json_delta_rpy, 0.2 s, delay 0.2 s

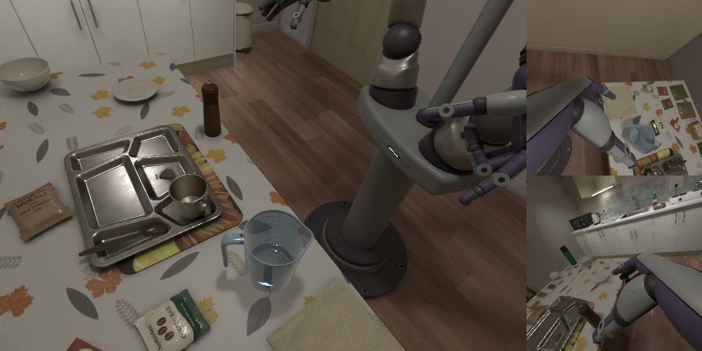R 454 -194 1076, 73 31 -61, 37 -93 -3, 106, tips 16 -12 136, 28 115 137, 5 116 138, -18 116 134. L 392 396 1108, 78 -18 -60, 24 -80 55, 71, tips 17 12 136, 28 -114 137, 6 -37 99, -11 -31 88. Camera 737 618 1379, -22 -64 -74, -96 26 7

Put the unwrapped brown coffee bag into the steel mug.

{"left": {"position": {"x": 23.6, "y": 6.9, "z": 2.0}, "rotation": {"roll": 5.5, "pitch": -0.5, "yaw": -3.6}}}
